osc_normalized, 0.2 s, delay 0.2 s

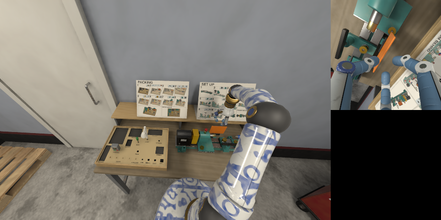R 571 -197 230, 0 1 -100, 100 0 0, 29, tips 0 -23 146, 20 11 146, -20 11 147. Base. Head 4 42. Camera 23 156 812, 74 5 -67, 7 -100 0

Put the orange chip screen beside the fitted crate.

[0.000, -0.002, -0.004, 0.006, 0.004, 0.004, 0.58, 0.000, 0.000, 0.000, 0.000, 0.000, 0.000, 0.000, 0.000, 0.000, 0.000, 0.000, 0.000, 0.000, 0.000]
